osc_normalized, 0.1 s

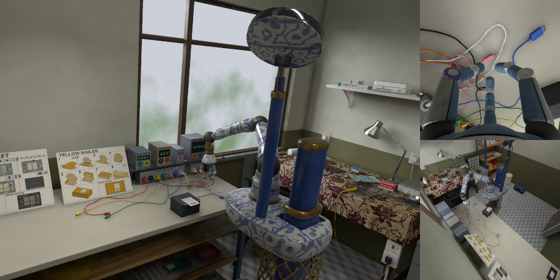R 538 -24 86, -11 -1 -99, -57 82 6, 24, tips 0 -20 147, 17 10 147, -18 10 147. Base. Camera -876 1141 818, 75 -61 -26, -61 -79 9

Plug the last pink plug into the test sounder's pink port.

[0.001, -0.003, -0.045, -0.003, -0.006, -0.011, 0.65, 0.000, 0.000, 0.000, 0.000, 0.000, 0.000, 0.000, 0.000, 0.000, 0.000, 0.000, 0.000]
